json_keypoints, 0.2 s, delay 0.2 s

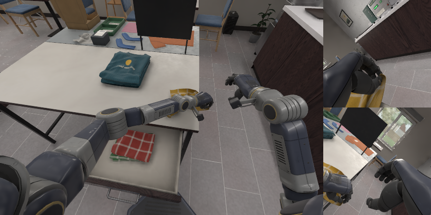R 539 -247 1022, 47 7 -88, 87 12 47, 52, tips 15 13 125, 21 81 125, 4 80 125, -13 81 122, -28 83 109. L 606 -209 825, 25 -36 -90, -52 73 -44, 0, tips 16 -47 121, 22 -60 125, 4 -54 123, -12 -54 121, -28 -56 109. Base. Head 5 52. Camera 109 5 1430, 61 5 -79, 9 -100 0
{"right": {"points": [483.6, -255.2, 1127.5, 507.8, -251.7, 1004.6, 570.9, -243.0, 1038.5], "thumb": [15.1, 13.2, 124.7], "index": [20.9, 80.7, 125.2], "middle": [4.0, 80.0, 125.0], "ring": [-12.8, 81.4, 122.0], "little": [-27.6, 82.7, 109.4]}, "left": {"points": [575.1, -165.6, 932.9, 600.4, -201.7, 820.9, 610.8, -216.3, 829.7], "thumb": [16.4, -47.5, 120.9], "index": [21.8, -60.2, 125.4], "middle": [4.2, -54.0, 123.0], "ring": [-12.4, -53.5, 121.4], "little": [-27.7, -55.5, 109.4]}, "base": [0.0, 0.0, 0.000], "head": [0.087, 0.907]}

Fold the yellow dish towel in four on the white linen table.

{"right": {"points": [483.6, -255.1, 1127.5, 507.8, -251.8, 1004.6, 571.0, -243.0, 1038.5], "thumb": [15.3, 13.3, 124.8], "index": [20.9, 80.5, 125.3], "middle": [4.0, 80.0, 124.9], "ring": [-12.8, 81.7, 121.9], "little": [-27.4, 83.2, 109.2]}, "left": {"points": [575.2, -166.9, 933.7, 600.4, -203.0, 821.6, 610.8, -217.6, 830.4], "thumb": [17.2, -57.7, 116.4], "index": [20.6, -48.7, 121.2], "middle": [4.4, -54.2, 122.6], "little": [-27.6, -55.5, 109.4]}}
